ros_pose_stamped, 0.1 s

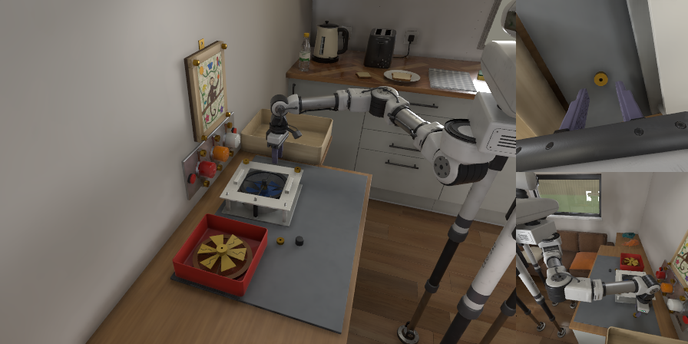R 813 -190 74, 1 -1 -100, 8 100 -1, 40. Base. Camera 487 916 798, 29 -77 -57, -94 -34 0
pose: {position: {x: 0.8131, y: -0.1902, z: 0.0742}, orientation: {x: 0.038, y: 0.999, z: -0.003, w: 0.004}}
gripper: {position: 0.0402}
base: {forward: 0.0000, left: 0.0000, turn_left: 0.000}

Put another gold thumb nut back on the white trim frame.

pose: {position: {x: 0.8125, y: -0.1911, z: 0.0536}, orientation: {x: -0.031, y: 1.000, z: -0.002, w: 0.003}}
base: {forward: -0.0001, left: -0.0001, turn_left: 0.000}
